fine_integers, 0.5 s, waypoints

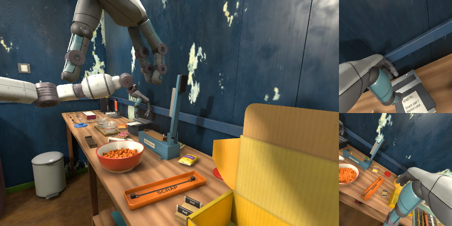R 578 -352 359, 0 0 -100, 100 0 0, 119, tips 21 -14 152, 30 130 154, 6 130 155. L 996 373 123, -6 -2 -100, -99 -14 7, 56, tips 22 -20 153, 34 -96 155, 9 -96 154. Base. Camera 472 -652 345, 58 79 -18, 81 -59 2
57761,-35231,35913,-22219,-22208,9,11900,2131,-1359,15191,2994,12959,15360,576,13026,15452,99565,37267,12254,23267,-20213,-538,5642,2157,-1950,15305,3395,-9625,15469,907,-9640,15409,0,0,0

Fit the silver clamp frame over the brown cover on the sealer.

57738,-35251,35915,-22216,-22207,0,11900,2125,-1353,15192,2996,12954,15362,572,13023,15453,100048,37434,9146,23408,-20226,-558,5636,2181,-2017,15307,3393,-9597,15466,905,-9611,15404,5,-4,-3
